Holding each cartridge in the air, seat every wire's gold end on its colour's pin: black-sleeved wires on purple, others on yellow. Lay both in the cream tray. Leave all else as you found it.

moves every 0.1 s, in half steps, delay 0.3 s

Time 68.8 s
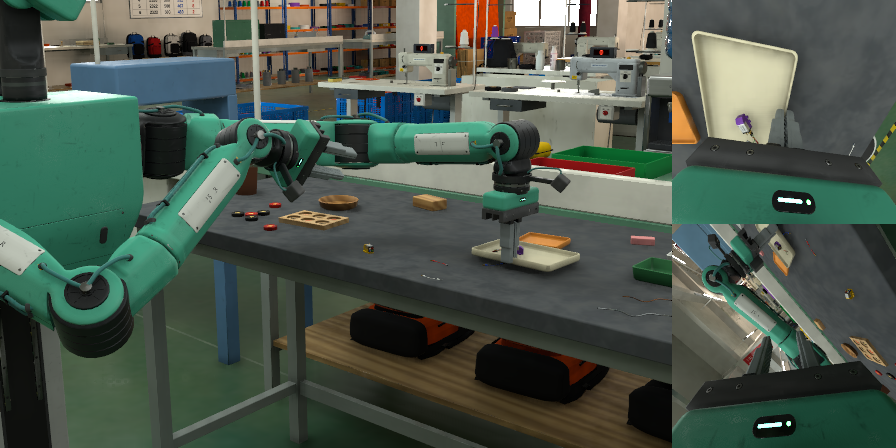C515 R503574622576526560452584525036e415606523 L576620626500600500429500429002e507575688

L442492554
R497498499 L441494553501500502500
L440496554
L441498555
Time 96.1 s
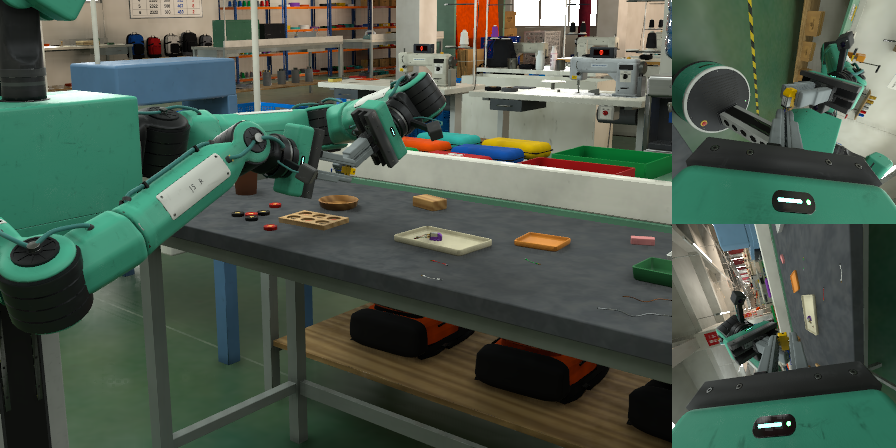C515 R504574604576526560480597483016e409589501 L499575610432550447460413469002e490571716

L496498501499500498500
L497498499
hold
hold
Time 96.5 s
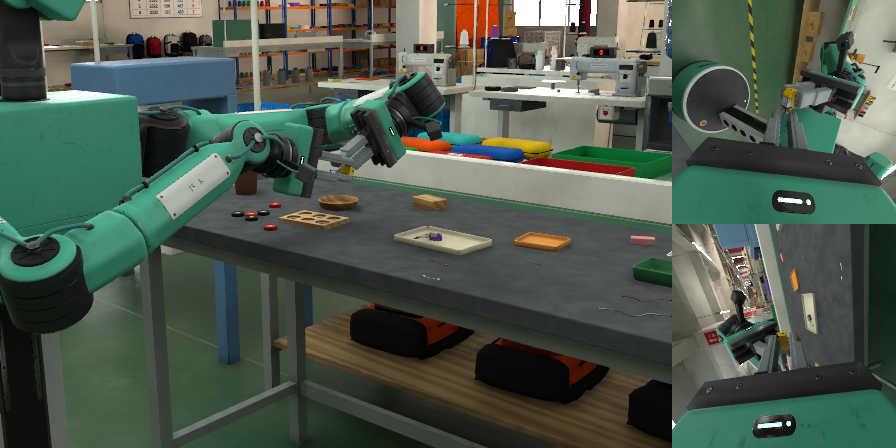C515 R503573604575526561480597483016e409589501 L498575611432550446461413469012e490571717

hold
hold
L498496501
L504488514
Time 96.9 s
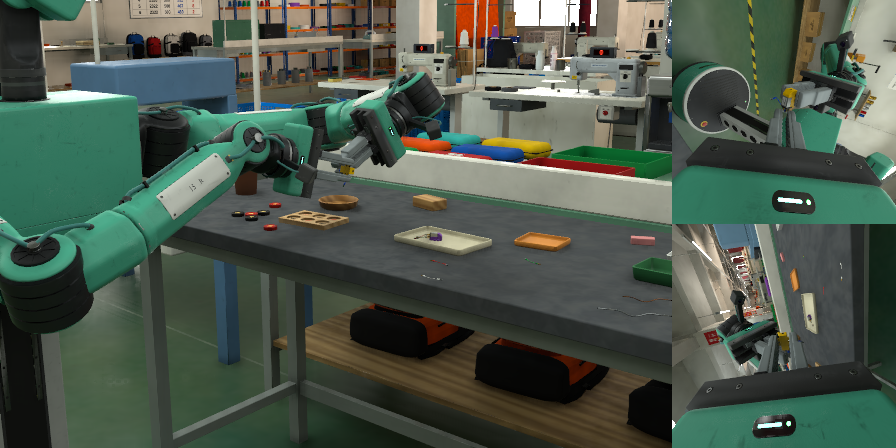C515 R503573604575526561480597483016e409589501 L498575611432550446460413470007e489571717

L514482529498502497500
L533484543490512480500
L549490547480526463513
L554510532472538449500
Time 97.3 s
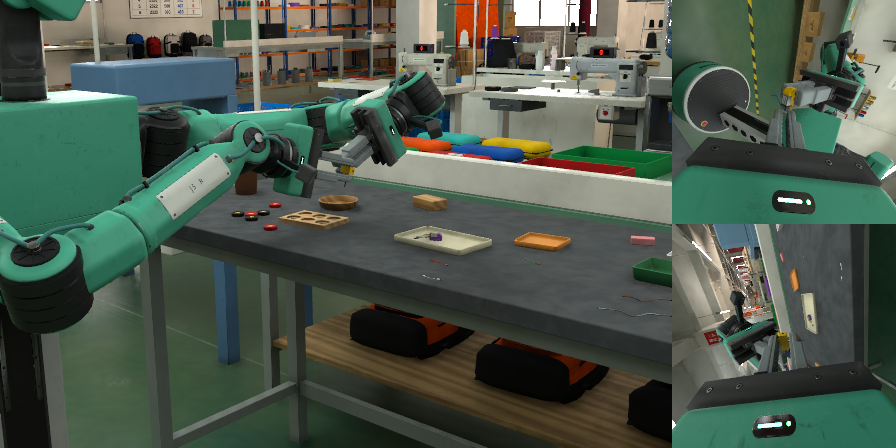C515 R503573604575526561480597483016e409589501 L499574612432550446460413469007e489570718

L551530512468548440500
L544538498468554437500e525506472
L537536490470556439500
L532536491473560441500
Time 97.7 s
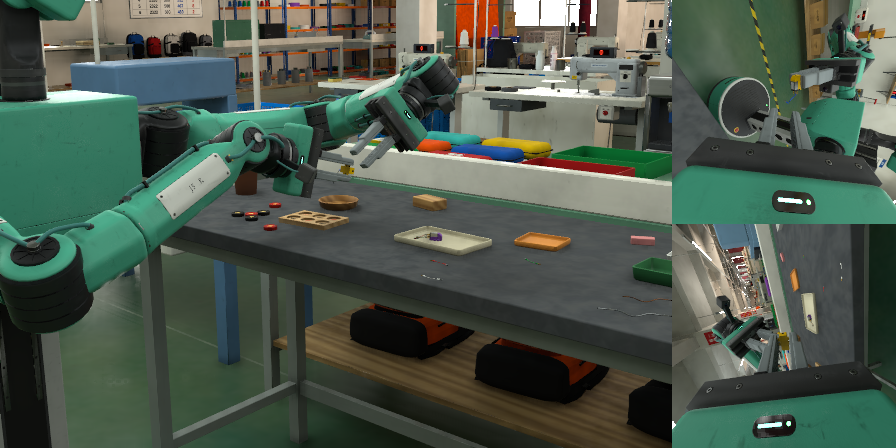C515 R503573604575526560480597483016e409589501 L508573620436557449441421485020e490570717

L529538490477564443500
L527536487479566447500
L526536488481568448500
L526534488484570450500
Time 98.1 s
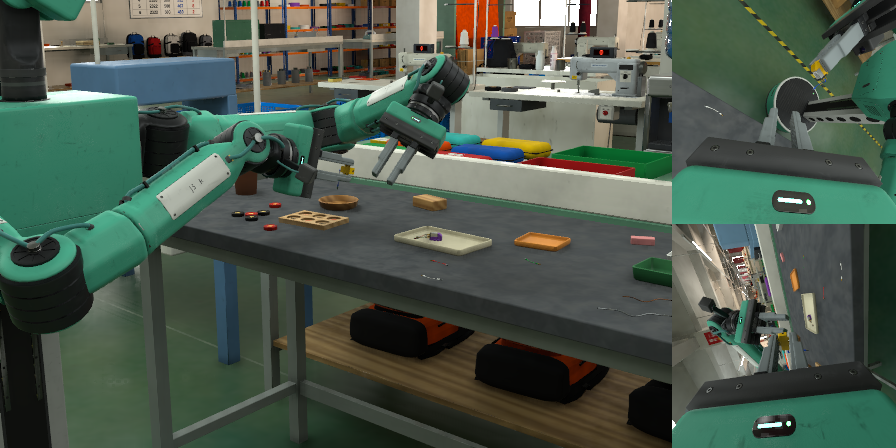C515 R503573604575526561480597483016e409589501 L519582620449576459415463539020e494572711

L526534488488572453500
L525538486490576456500e516506473
L525540486493578457500
L524540489497578462500
